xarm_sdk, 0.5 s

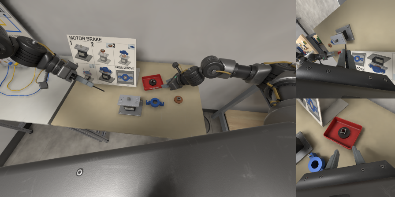R 528 -184 933, 47 44 -77, 68 -73 0, 42. L 466 214 1078, -9 -60 -80, 74 49 -45, 5. Base. Head -8 59. Camera 117 -9 1467, 51 -8 -86, -15 -99 0
right.set_servo_cartesian([528.3, -184.0, 932.8, 179.8, -40.1, 43.1])
right.set_gripper_position(321)
left.set_servo_cartesian([465.7, 214.1, 1078.2, -150.3, 23.4, 136.3])
left.set_gripper_position(36)
base.move(0.0, 0.0, 0.0)
head.move(-8.4, 59.0)

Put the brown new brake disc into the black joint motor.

right.set_servo_cartesian([469.9, -241.5, 930.7, 180.1, -39.9, 65.0])
left.set_servo_cartesian([465.7, 213.6, 1078.3, -150.4, 23.4, 136.3])
left.set_gripper_position(0)
